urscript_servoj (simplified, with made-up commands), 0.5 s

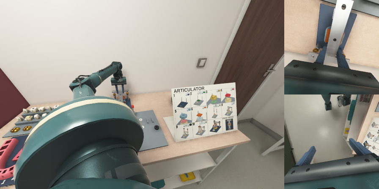R joints 137 36 -105 100 -51 98 -119, 389 -148 372, 0 0 -100, 0 100 0, 110. L joints -44 81 54 58 79 -94 32, 255 742 118, 0 0 -100, -95 32 0, 33. Torso joints 423. Base. Head 60 32. Camera 74 78 512, 42 73 -53, 86 -50 0
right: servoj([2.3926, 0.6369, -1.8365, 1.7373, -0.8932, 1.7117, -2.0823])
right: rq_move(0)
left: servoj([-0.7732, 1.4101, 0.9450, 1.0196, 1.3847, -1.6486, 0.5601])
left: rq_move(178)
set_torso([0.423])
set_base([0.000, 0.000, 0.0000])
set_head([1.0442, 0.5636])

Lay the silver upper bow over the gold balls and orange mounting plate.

left: servoj([-0.7745, 1.4154, 0.9092, 1.0052, 1.4078, -1.6186, 0.5550])
left: rq_move(200)
set_head([1.0416, 0.5641])
